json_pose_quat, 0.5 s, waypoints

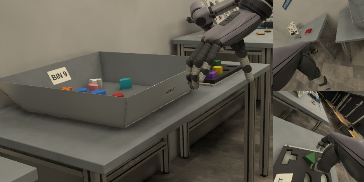R 195 -705 821, -2 -3 -100, -90 -44 3, 56, tips 15 10 125, 24 81 126, 5 82 125, -11 41 61, -27 39 54. L 486 385 955, 0 0 -100, -100 0 0, 96, tips 15 12 123, 26 -105 124, 5 -106 125, -16 -106 122, -40 -102 103. Base. Camera 712 1147 1149, -7 -96 -26, -99 9 -6
{"right": {"position": [0.195, -0.705, 0.821], "rotation": [0.015, 0.850, -0.527, 0.000], "gripper": 0.056, "thumb": [0.015, 0.010, 0.125], "index": [0.024, 0.081, 0.126], "middle": [0.005, 0.082, 0.125], "ring": [-0.011, 0.041, 0.061], "little": [-0.027, 0.039, 0.054]}, "left": {"position": [0.486, 0.385, 0.955], "rotation": [0.001, 0.707, -0.707, 0.001], "gripper": 0.096, "thumb": [0.015, 0.012, 0.123], "index": [0.026, -0.105, 0.124], "middle": [0.005, -0.106, 0.125], "ring": [-0.016, -0.106, 0.122], "little": [-0.040, -0.102, 0.103]}, "base": [0.000, 0.000, 0.000]}

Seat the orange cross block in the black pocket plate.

{"right": {"position": [0.279, -0.607, 0.879], "rotation": [0.007, 0.971, -0.239, -0.002], "gripper": 0.060, "thumb": [0.015, 0.009, 0.124], "index": [0.024, 0.084, 0.126], "middle": [0.005, 0.085, 0.125], "ring": [-0.011, 0.040, 0.066], "little": [-0.027, 0.038, 0.060]}, "left": {"position": [0.487, 0.386, 0.956], "rotation": [0.000, 0.707, -0.707, 0.000]}}
